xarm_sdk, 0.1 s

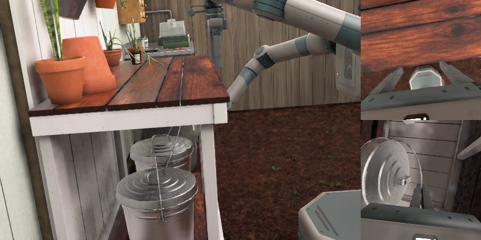R 807 -439 457, 97 17 -17, 17 2 99, 5. L 616 -4 788, 0 0 -100, 0 -100 0, 128. Camera 714 1502 976, 4 -96 -26, -100 -2 -8
right.set_servo_cartesian([807.3, -439.4, 457.0, 99.8, -0.7, 100.0])
right.set_gripper_position(35)
left.set_servo_cartesian([616.1, -3.9, 788.2, -179.9, 0.1, 0.0])
left.set_gripper_position(850)

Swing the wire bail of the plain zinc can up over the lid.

right.set_servo_cartesian([864.3, -434.8, 478.6, 97.2, -0.7, 100.1])
right.set_gripper_position(0)
left.set_servo_cartesian([616.0, -4.2, 788.1, -179.9, 0.1, 0.0])
